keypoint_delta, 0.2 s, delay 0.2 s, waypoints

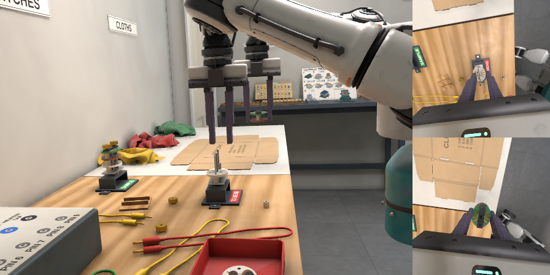R 144 142 1126, 0 100 0, 98 0 -18, 49. L 25 155 896, 0 100 0, 98 0 -18, 28. Base. Camera 294, -1 17 99, 100 6 0

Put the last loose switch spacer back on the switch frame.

R500500500503499498494499500 L528500469500499499500500499 B500500500
